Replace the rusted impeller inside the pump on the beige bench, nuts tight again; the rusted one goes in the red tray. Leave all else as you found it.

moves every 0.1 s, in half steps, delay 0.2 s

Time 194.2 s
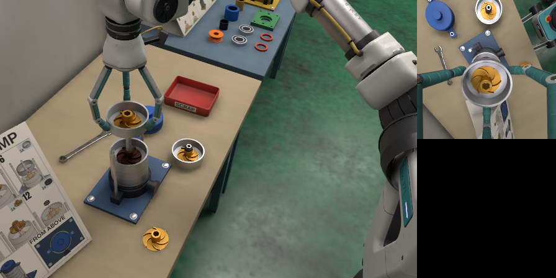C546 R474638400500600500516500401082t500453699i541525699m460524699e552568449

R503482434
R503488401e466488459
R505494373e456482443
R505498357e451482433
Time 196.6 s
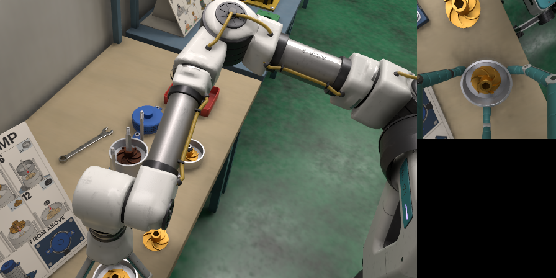C546 R476690334500600500516500401082t500453699i542524699m460524699e521588410

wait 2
R501498498t500510499i487491498m512492498
Rt500501500i500500501m500500501
Rt500499500i501500500m499501500
Rt500499500i501501500m499501500
Rt500498500i501501500m499501500
Rt500498500i502501500m498501500
Rt500492500i507504500m493504500
Ri506503500m493503500
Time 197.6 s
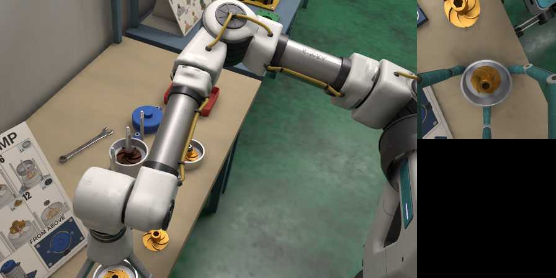C546 R476690334500600500516500401088t500450699i544526700m458526700e521588410

Rt500495500
hold
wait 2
R501476498t500498501i502501500m498501500
R502448500
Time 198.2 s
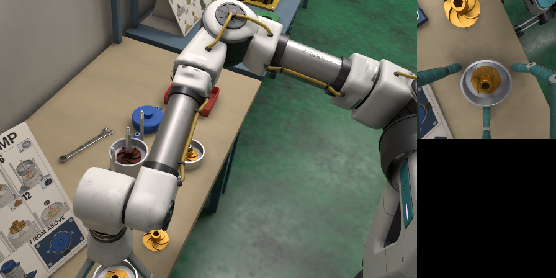C546 R476690334500600500516500401102t500442699i550529700m451529700e521588410

R500414510t500499500e514456517
R500392527e523440529
R501378549e533434546
R500376570e541438558
